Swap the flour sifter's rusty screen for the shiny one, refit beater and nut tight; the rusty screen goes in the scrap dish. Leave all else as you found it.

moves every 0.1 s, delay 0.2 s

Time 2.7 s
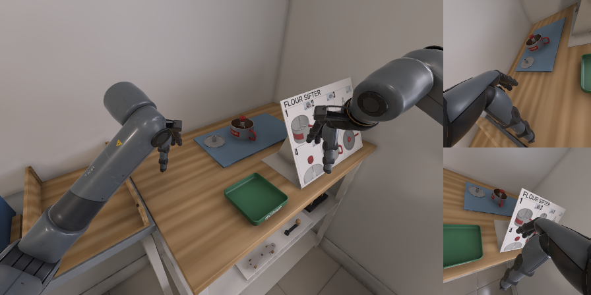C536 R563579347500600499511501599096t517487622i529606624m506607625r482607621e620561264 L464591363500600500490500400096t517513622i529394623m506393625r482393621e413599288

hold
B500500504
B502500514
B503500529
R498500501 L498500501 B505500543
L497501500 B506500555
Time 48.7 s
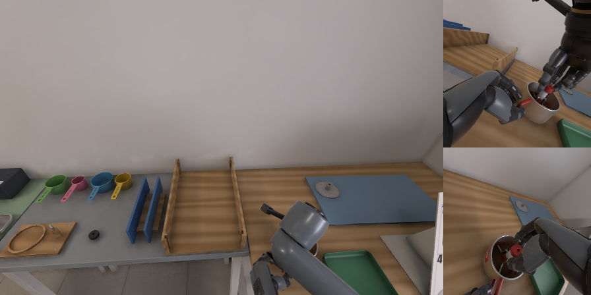C536 R559642328500600500571500571033t517522623i526572624m506571624r487540566e594619242 L543652314572550547555500416018t517471623i525436625m506436624r487460566e435627259

Rt500502500i500498500m500498500
R502501501500499500500t500504500i500496500m500495500
R504502501
R503501500500499500500t500504500i500496500m500495500
R501500500t500503500i500496500m500495500
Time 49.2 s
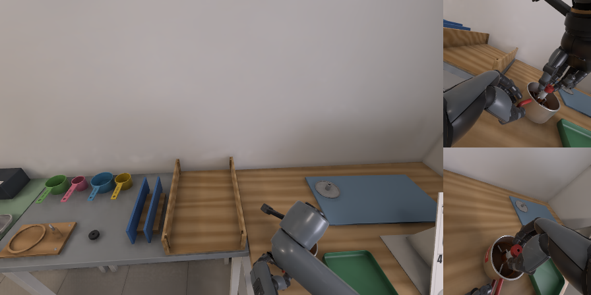C536 R559642329500600500570500571027t517525623i525568624m506568624r487540566e595618242 L543652314573550547555500416018t517471623i525436625m506436624r487460566e435627259

Rt500503500i500496500m500495500 L500500500
Rt500498500i500496500m500498500
Rt500501500i500501500
R500500500500499500500t501516496i500494498m500493497r500500499
R499500499500494500500t503531489i499487495m500486493r500500497
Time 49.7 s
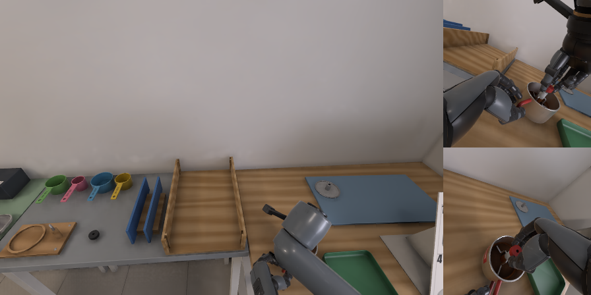C536 R560642329500600500570500572023t517526624i525565625m506564625r487540566e595618242 L543652313572550547555500416018t517471623i525436625m506436624r487460566e435627259

R500500499500486500500t505539482i498481493m500481491
R500500500500471500500t504537483m500481491r500500497
R501500499500457500500t504533486m500482492r500500497e538473479
R501500498500453500500t504536484i498480493m500480491
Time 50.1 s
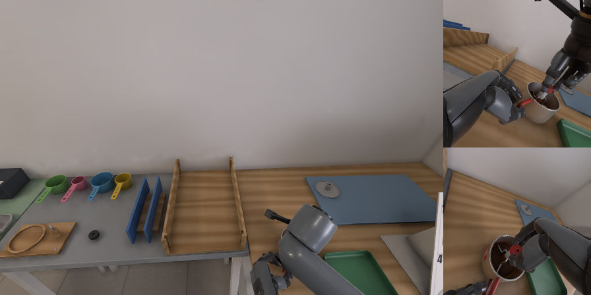C536 R560642329500600500543500590017t517530623i525564624m506563624r487541563e601615238 L543652313573550547555500416018t517471623i525436625m506436624r487460566e436627259

R501500498500455500500t504536483r500500497
R500500499500457501500r500500497
R500500499500461501500
R500499499500465500500r500501497
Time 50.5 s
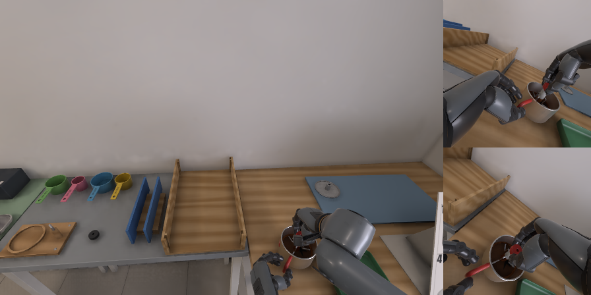C536 R559642328501600500486500599017t517530623i525564624m506563625r487541560e615601231 L543652314573550547555500416018t517471623i525436625m506436624r487460566e435627259

R500499499500467500500
R500499499500470501500
R500499500500472501500t505536483r500501499
R500500500500474500500
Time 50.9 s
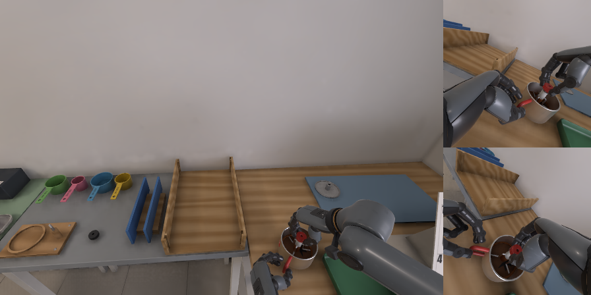C536 R560642328500600500441500580017t517530623i525564624m506563625r487542557e622588234 L543652313572550547555500416018t517471623i525436625m506436624r487460566e435627259

R500500500499475500500
R500500499499474500500
R500499499500472500500t504533485i499483493m500482491r500501500
R499499499500470500500t505536483i498481492m500480490
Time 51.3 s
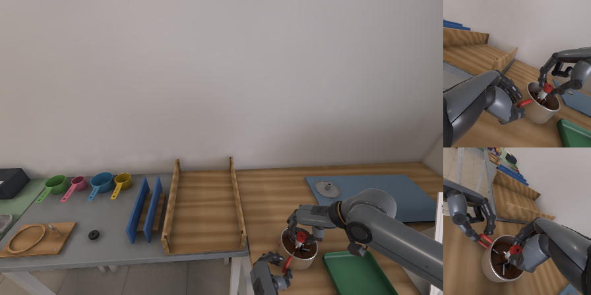C536 R560642327500600500412500547017t517530623i525563624m506563625r486542556e623583240 L543652313572550547555500416018t517471623i525436625m506436624r487460566e435627259

R499500500500468500500
R499500500500464500500
R500499500500461499500
R499500500500457499500
